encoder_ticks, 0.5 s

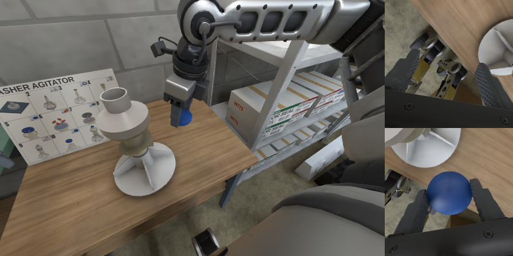R joints 113 50 -98 123 -79 80 33, 384 -141 276, 16 13 -98, 64 -77 0, 56. L joints 126 58 -105 123 -66 94 99, 341 219 312, 0 0 -100, 60 -80 0, 76. Torso joints 340. Base. Camera 112 -37 516, 63 -32 -71, -45 -89 0
3335,2612,933,3443,1150,2959,2418,56,3487,2711,852,3443,1301,3116,3179,76,340,0,0,2048

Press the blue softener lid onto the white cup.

3405,2377,1029,3138,1300,3071,2203,46,3485,2713,851,3445,1298,3113,3179,76,342,0,0,2048
